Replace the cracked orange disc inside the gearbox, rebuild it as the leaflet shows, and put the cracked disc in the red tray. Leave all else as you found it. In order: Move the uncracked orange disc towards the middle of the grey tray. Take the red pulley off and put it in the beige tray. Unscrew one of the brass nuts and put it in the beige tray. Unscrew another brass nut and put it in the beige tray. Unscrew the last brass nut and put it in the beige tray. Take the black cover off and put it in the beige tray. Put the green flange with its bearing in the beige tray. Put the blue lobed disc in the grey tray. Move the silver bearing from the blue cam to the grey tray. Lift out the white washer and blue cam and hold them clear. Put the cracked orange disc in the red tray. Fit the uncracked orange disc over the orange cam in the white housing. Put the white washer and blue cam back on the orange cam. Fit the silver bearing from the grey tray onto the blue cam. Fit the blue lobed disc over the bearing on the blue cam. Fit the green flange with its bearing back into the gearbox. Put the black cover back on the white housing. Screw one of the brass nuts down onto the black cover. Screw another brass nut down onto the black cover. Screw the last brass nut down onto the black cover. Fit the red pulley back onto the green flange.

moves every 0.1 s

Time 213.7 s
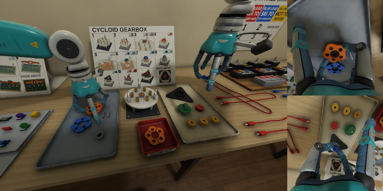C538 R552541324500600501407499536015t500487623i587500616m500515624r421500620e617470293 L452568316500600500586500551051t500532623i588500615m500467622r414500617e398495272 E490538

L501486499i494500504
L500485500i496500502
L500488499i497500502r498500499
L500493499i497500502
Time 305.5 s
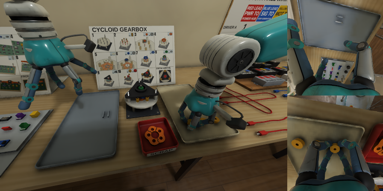C538 R540571299500600501412499548021t500481623i518500624m500516623r483500623e608490297 L446540307499600500591501459062t500537623i596500608m500462623r405500610e386480268 E490538

Rt500515493i479500488m500481489r520500489
R500498499t500514493m500482490
R500495499i480500489
R500492499
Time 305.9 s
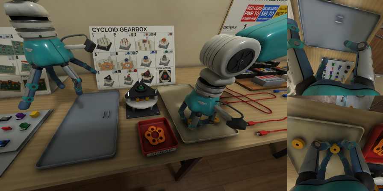C538 R539570298500600501412500548019t500483623i517500623m500515623r484500623e608489297 L446540307499600500591501459062t500537623i596500608m500462623r405500610e386480268 E490538

R501489499
R501487499
R500486499
R499486499
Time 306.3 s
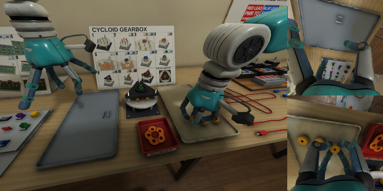C538 R540565298500600501412500548019t500483623i517500623m500515623r484500623e609487297 L446540307499600500591501459062t500537623i596500608m500462623r405500610e386480268 E490538

R500490499
hold
hold
R500499500
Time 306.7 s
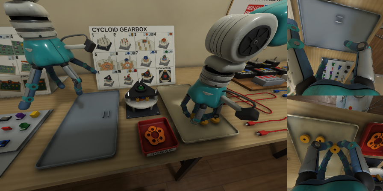C538 R540563298500600501412499548019t500483623i517500623m500515623r484500623e609485297 L446540307499600500591501459062t500537623i596500608m500462623r405500610e386480268 E490538

R499497500500498500500
R494490503500488500500
R488481507500476500500
R482472511500465500500e483477512
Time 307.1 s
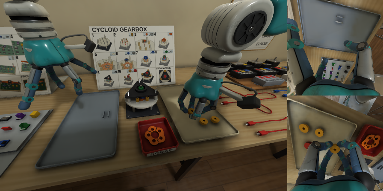C538 R536558301500600501403500524019t500483623i517500623m500515623r484500623e607482299 L446540307499600500591501459062t500537623i596500608m500462623r405500610e386480268 E490538

R479468513500457500500
R478471514500452500500
R478476513500450500500
R478481513500448500500
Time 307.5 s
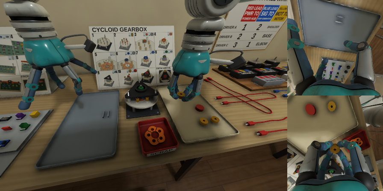C538 R526546307500600500412500453019t500483623i517500623m500515623r484500623e598473304 L446540307499600500591501459062t500537623i596500608m500462623r405500610e386480268 E490538

R479486512501448499500
R481490512501448500500
R482493512500448500500e482494505
R482495512500448500500e480494505
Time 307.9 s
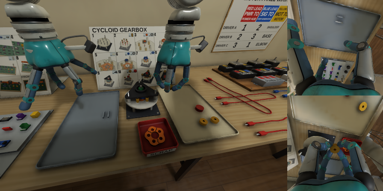C538 R519544312500600500462500408019t500483623i517500623m500515623r484500623e589471307 L446541307499600500591501459062t500537623i596500608m500462623r405500610e386480268 E490538

R481496511501448500500e482498504
R482498510501448500500e482501504 Le499503499
R484498510501452500500e483500503
R491500506500470500500e489501502
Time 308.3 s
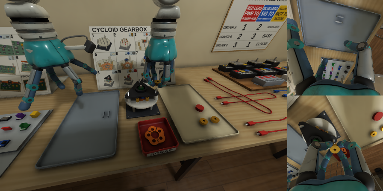C538 R510542317500600501541501409019t500483623i517500623m500515623r484500623e581470308 L446541307499600500591501459062t500537623i596500608m500462623r405500610e386481268 E490538

R497498502500489500500
hold
hold
hold
hold
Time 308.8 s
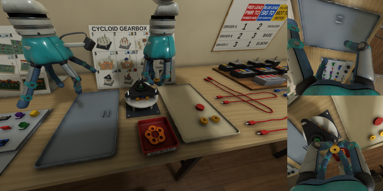C538 R510542317500600501545500411019t500483623i517500623m500515623r484500623e580468309 L446540307499600500591501459062t500537623i596500608m500462623r405500610e386480268 E490538

hold
hold
R500500499500492500500
R500501499500485500500
R500501500500483500500
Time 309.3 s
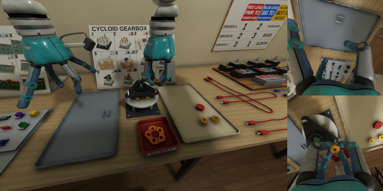C538 R510542317500600500554500416019t500483623i517500623m500515623r484500623e580469309 L446540307499600500591501459062t500537623i596500608m500462623r405500610e386480268 E490538

R500501500500483500500i481499489r519499489
R500501499500482500500i481499489r519499489
R501502499500482500500i481499489r519499489
R501502499500483500500i481499489r519499489
